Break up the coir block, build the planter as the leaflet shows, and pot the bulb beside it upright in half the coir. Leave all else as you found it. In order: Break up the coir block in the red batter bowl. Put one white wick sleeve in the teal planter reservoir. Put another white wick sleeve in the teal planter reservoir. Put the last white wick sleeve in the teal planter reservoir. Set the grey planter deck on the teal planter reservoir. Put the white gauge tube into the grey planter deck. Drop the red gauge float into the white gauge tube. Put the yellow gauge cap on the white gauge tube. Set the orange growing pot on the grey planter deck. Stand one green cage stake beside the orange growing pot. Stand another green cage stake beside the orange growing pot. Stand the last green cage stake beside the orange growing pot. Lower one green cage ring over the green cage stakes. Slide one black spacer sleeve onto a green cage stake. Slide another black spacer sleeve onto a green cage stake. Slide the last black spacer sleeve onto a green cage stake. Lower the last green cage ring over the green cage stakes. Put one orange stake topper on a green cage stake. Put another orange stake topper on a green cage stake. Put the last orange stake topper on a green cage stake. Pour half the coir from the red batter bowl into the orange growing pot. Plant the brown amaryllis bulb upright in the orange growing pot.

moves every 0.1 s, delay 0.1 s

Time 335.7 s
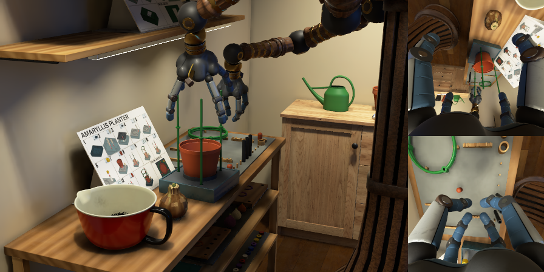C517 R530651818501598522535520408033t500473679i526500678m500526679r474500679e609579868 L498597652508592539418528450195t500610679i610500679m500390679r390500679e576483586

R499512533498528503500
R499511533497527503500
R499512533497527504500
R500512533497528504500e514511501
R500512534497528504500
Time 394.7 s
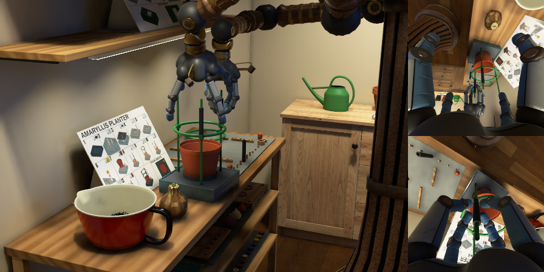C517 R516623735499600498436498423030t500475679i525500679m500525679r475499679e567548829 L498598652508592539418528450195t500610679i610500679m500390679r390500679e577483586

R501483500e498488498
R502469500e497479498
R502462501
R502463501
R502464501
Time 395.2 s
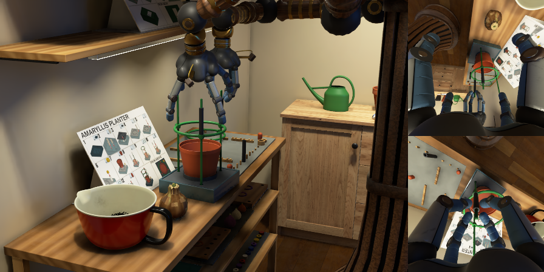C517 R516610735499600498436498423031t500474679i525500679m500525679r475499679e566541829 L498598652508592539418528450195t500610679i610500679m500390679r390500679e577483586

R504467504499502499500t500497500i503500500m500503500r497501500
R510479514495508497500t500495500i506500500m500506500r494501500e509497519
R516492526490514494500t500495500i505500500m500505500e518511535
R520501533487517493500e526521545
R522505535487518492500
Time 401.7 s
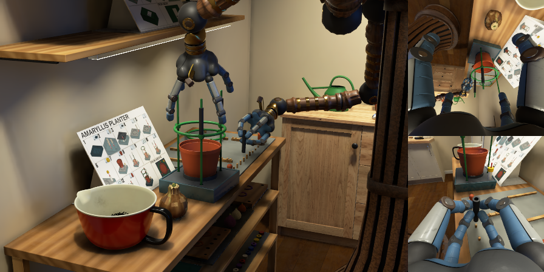C517 R544669793443529423455567559019t500479678i521501678m501518678r482499678e687631839 L498598652508592539418528450195t500610679i610500679m500390679r390500679e576483586

hold
hold
R491483490500501500500
R480467480500503500500
R476462476500504500500
R477462477500504500500i492494496m497495497r506504497e483498507
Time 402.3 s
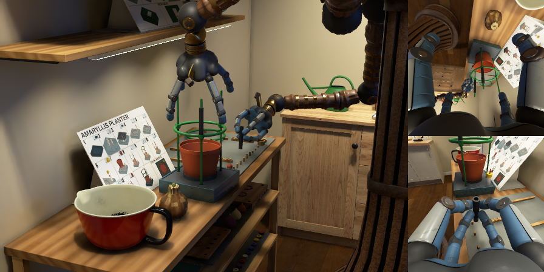C517 R541664790442529424456568559019t500479678i521501678m501518678r482499678e684631840 L498597652508592539418528450195t500610679i610500679m500390679r390500679e576483586

R477461477500504501500e480498507
R477461477500504501500
R477461477499504501500
R476461478499504501500
R476461477500504501500
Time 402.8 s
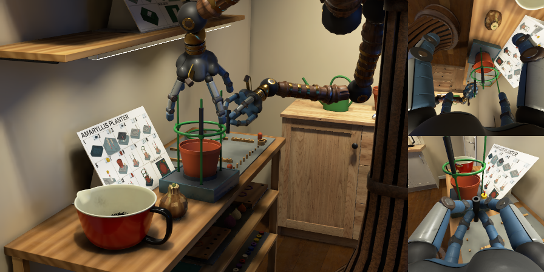C517 R525641776437529428460568562019t500479678i521501678m501518678r482499678e673630843 L498598652508592539418528450195t500610679i610500679m500390679r390500679e576483586

R476461477500504501500
R476461477500505501500
R477462477500505500500t501506497m496495498
R477462477500504501500e462497495
R476461477499504501500e460494496
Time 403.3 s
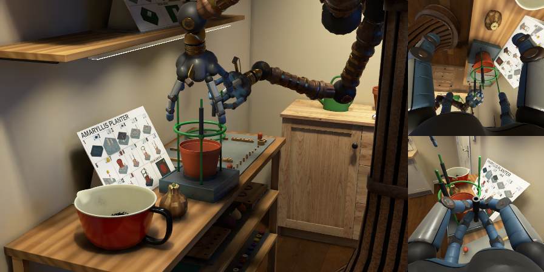C517 R511621763432529433465568565019t500479678i521501678m501518678r482499678e654630841 L498598652508592539418528450195t500610679i610500679m500390679r390500679e576483586

R476461477499505501500e458493494
R475463477500505501500e457491493
R474464476500504501500e455488493
R473465475500504501500e454485491
R472467474500505501500e454484489
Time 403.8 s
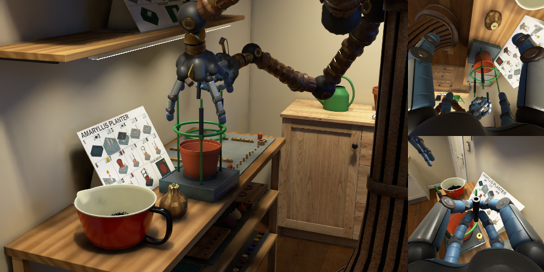C517 R498602752428529437469568567019t500479678i521501678m501518678r482499678e630624839 L498598652508592539418528450195t500610679i610500679m500390679r390500679e576483586

R472470474499505502500e456482488
R473479476
R475489479500502501500t501506497r505505497
R485495488
hold
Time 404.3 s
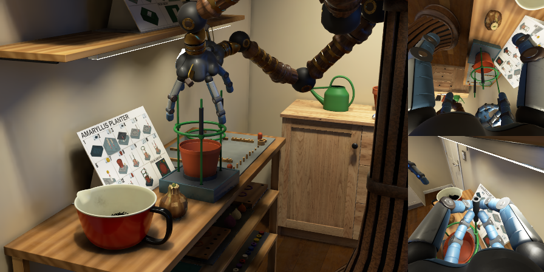C517 R480588737425529441473568568019t500479678i521501678m501518678r482500678e608615834 L498598652508592539418528450195t500610679i610500679m500390679r390500679e576483586

hold
hold
hold
R501500500
hold
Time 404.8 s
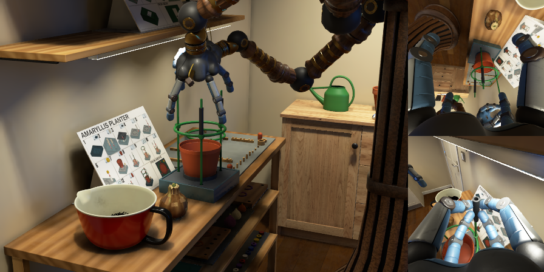C517 R479587736424529442473568568019t500479678i521501678m501518678r482500678e607615833 L498597652508592539418528450195t500610679i610500679m500390679r390500679e576483586

R501500500
R501500500
hold
hold
R503501501502500497500
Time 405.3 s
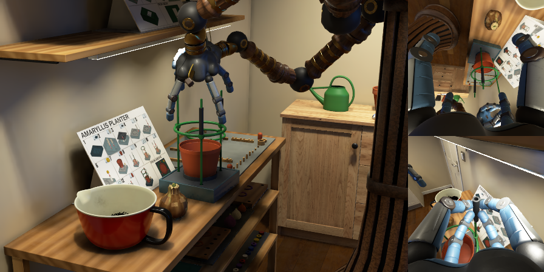C517 R479588736424529442473568568019t500479678i521501678m501518678r482500678e607615832 L498598652508592539418528450195t500610679i610500679m500390679r390500679e576483586

R504503501504500495500
R503504500504500495500
R503505500
R503505501501500498500
R502505501
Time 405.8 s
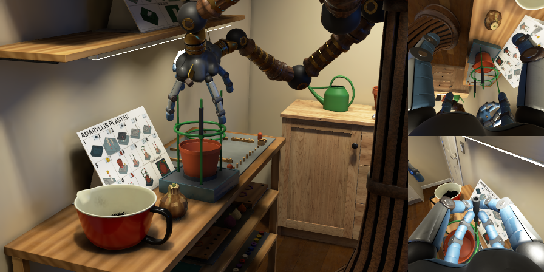C517 R480591736426536443477566572019t500479678i521501678m501518678r482500678e605613833 L498598652508592539418528450195t500610679i610500679m500390679r390500679e576483586

R501506500e500499501
R501508500e501500501
hold
R501503500
Rt501506497m497497499r503502499
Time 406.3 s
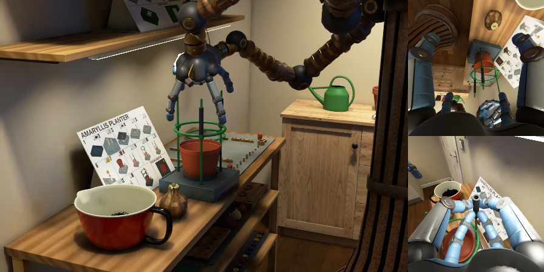C517 R480593736427537443478566572018t500479678i522500679m500517678r483501677e606613833 L498598652508592539418528450195t500610679i610500679m500390679r390500679e576483586

hold
R502498500
R502494500
R501489500t501506497i490496495r503501498
R501488500
R501489501t501506497i491496496m502497498r504498498
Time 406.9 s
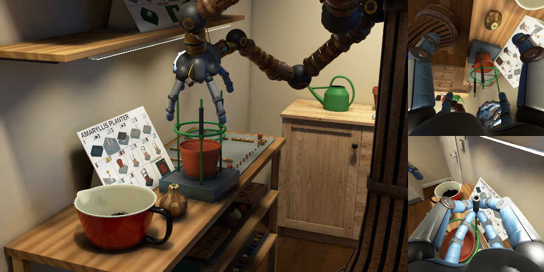C517 R480591736427537443478566572017t500479678i522500678m498516677r485502677e604612833 L498597652508592539418528450195t500610679i610500679m500390679r390500679e576483586

R502492501t501505497m502495497r504498498
hold
hold
hold
hold
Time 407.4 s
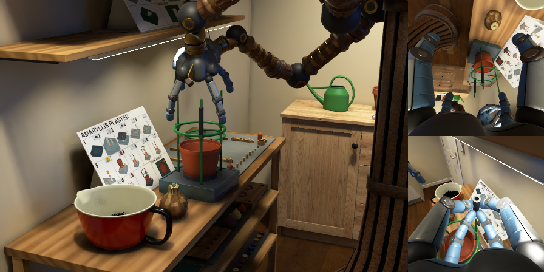C517 R480588736427537443478566572013t500479678i522501679m500512675r488500675e603611834 L498598652508592539418528450195t500610679i610500679m500390679r390500679e576483586

hold
R502499501
R502498501
hold
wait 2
R503500501504500498500
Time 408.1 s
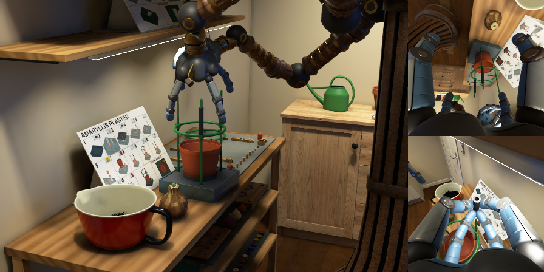C517 R480588736427537443478566572013t500480678i522501679m500512675r488500675e603611834 L498598652508592539418528450195t500610679i610500679m500390679r390500679e576483586

R503501501507500494500e483481506
R503502501508500493500
R503502501508500494500
R503504501505500496500
R502506501502500498500
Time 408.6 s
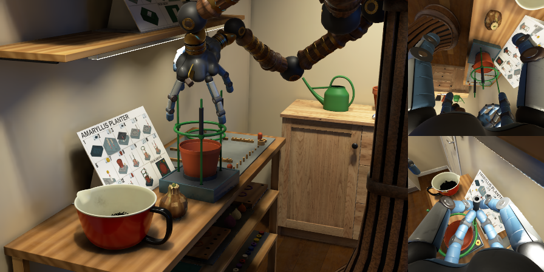C517 R480590736430550448484559579013t500480678i522501679m500512675r488500675e597603836 L498598652508592539418528450195t500610679i610500679m500390679r390500679e576483586

R502507500
R502507500
hold
hold
R501501500
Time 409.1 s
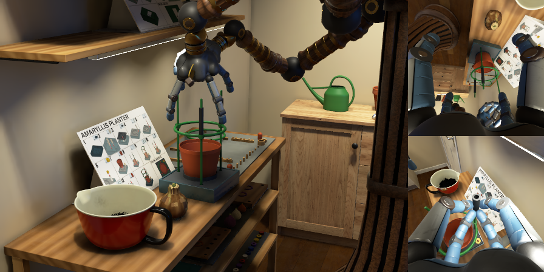C517 R481593736431552449484558580013t500479678i522500679m500512675r488500675e597604835 L498597652508592539418528450195t500610679i610500679m500390679r390500679e576483586

hold
R502500500
R502496500e495493502
R501491500
R501487501
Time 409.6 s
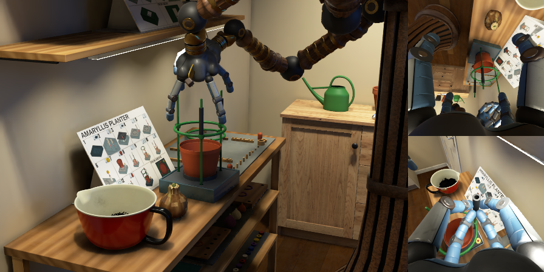C517 R481592736431552449485558580013t500479678i521501678m500512675r488500675e597603836 L498598652508592539418528450195t500610679i610500679m500390679r390500679e576483586

R503487501
R503492500
hold
hold
hold
R500498501503500497500
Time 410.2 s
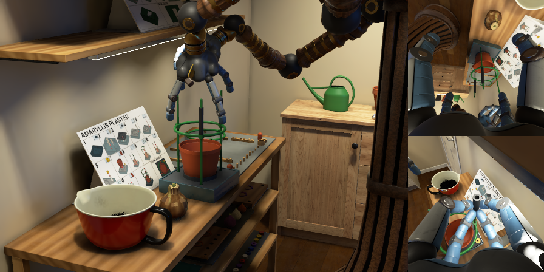C517 R481588736431552449485558580013t500479678i521501678m500512675r488500675e595601836 L498597652508592539418528450195t500610679i610500679m500390679r390500679e576483586

R499497501506500493500
R499496500507500492500
R499497500507500492500
R498497500507500492500e479472497
R498498500507500492500
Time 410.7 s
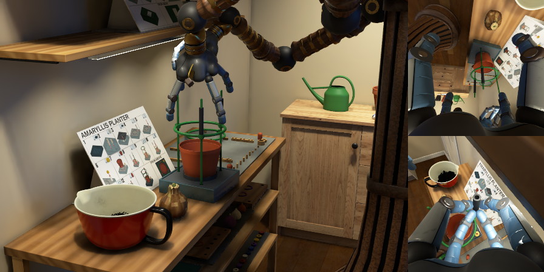C517 R480588736438564455491551585013t500479678i521501678m500512675r488500675e587591836 L498598652508592539418528450195t500610679i610500679m500390679r390500679e576483586

R497496501507500491500
R495495501508499490500t500505498i492499496m500499499
R493494501508498489500
R491495502508497488500
R491498503507497489500
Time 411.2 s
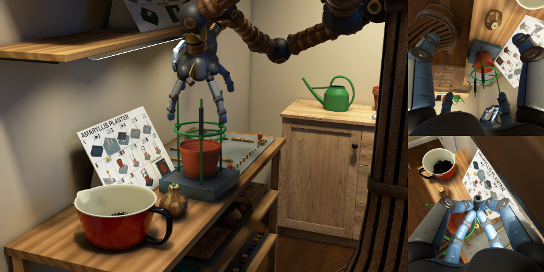C517 R481589736443573462497544590012t500480678i521503678m501512675r488500675e581583833 L499597652508592539418528450195t500610679i610500679m500390679r390500679e576483586

R491501504
R491504504e484476492
R492507504
hold
R494503504
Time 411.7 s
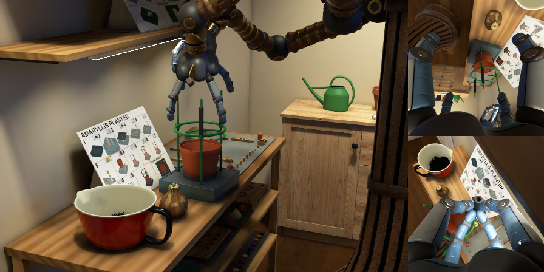C517 R480590736443575467499540592012t500480678i520504678m501512675r488500675e579581833 L498597652508592539418528450195t500610679i610500679m500390679r390500679e576483586

hold
hold
R502491501
R501485501
R500479501
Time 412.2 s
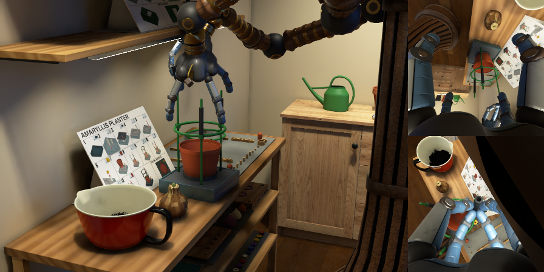C517 R478592736449579467499538592012t500480678i520504678m501512675r488500675e577578832 L498598652508592539418528450195t500610679i610500679m500390679r390500679e576482586

R499475502
hold
R500476505
R501477506
hold
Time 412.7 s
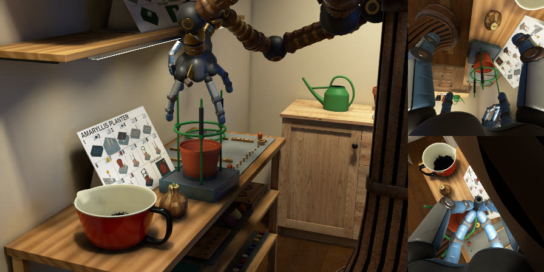C517 R477591735448577462498543590012t500480678i520504678m501512675r488500675e578581832 L497598652508592539418528450195t500610679i610500679m500390679r390500679e577482586

L502499502
R501478507 L494499507e486514497
R501479507 L486499512e479523495
R501479506 L482500515e475527496
L481500515e474526498
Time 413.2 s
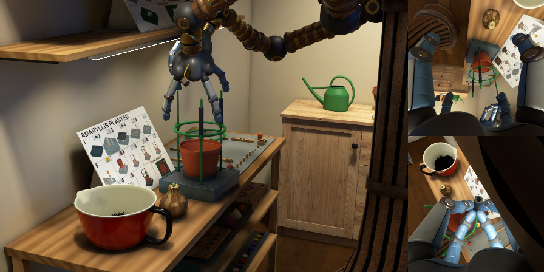C517 R478591734449577462498543590012t500480678i519504678m501512675r488500675e578581832 L495598654508592539418528450195t500610679i610500679m500390679r390500679e574486585

L483499515e474520502
L484498514e475511506
L492499509e482507505
hold
hold
